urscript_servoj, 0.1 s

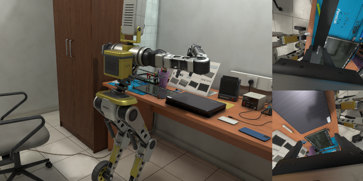R joints 96 92 -82 132 -68 79 148, 312 -270 970, 13 40 -91, -95 30 0, 110. L joints 78 57 -76 138 -91 99 -15, 293 192 896, -1 3 -100, 100 -8 -2, 33. Torso joints 348. Base. Camera -1081 -1085 1320, 71 64 -29, 68 -73 4
servoj([1.6691, 1.6136, -1.4326, 2.3009, -1.1872, 1.3827, 2.5798]) # right
rq_move(0) # right
servoj([1.3579, 1.0009, -1.3283, 2.4032, -1.5953, 1.7325, -0.2636]) # left
rq_move(178) # left
set_torso([0.348])
set_base([0.000, 0.000, 0.0000])

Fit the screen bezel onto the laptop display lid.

servoj([1.6689, 1.6142, -1.4330, 2.3006, -1.1865, 1.3819, 2.5786]) # right
servoj([1.3301, 0.7851, -1.3773, 2.3732, -1.6625, 1.7374, -0.0899]) # left
rq_move(201) # left
set_base([0.000, 0.000, 0.0002])
